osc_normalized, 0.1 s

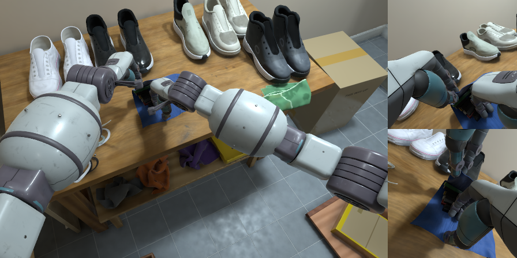R 859 67 783, 10 7 -99, 100 -1 10, 36, tips 21 30 153, 30 86 154, 6 86 154. L 919 122 881, 18 -29 -94, -90 33 -27, 0, tips 21 -52 154, 30 -67 156, 6 -60 154. Base. Camera 310 221 1495, 50 -25 -83, -43 -90 1

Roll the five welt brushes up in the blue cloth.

[0.000, 0.000, 0.000, 0.000, 0.000, 0.000, 0.33, 0.000, 0.000, 0.000, 0.000, 0.000, 0.000, 0.000, 0.000, 0.000, 0.012, 0.001, 0.008, 0.000, 0.000, 0.000, 1.00, 0.000, 0.000, 0.000, 0.000, 0.000, 0.000, 0.000, 0.000, 0.000, 0.000, 0.000, 0.000]
